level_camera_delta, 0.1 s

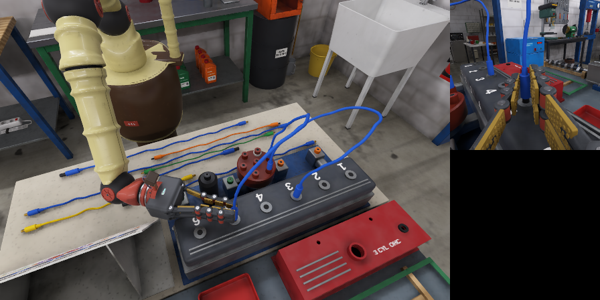R -4 495 245, 97 -1 -23, -23 -1 -97, 15. Base. Camera 659, -2 76 65, 100 2 0

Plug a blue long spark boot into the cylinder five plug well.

R499512501500500501486 B500500500
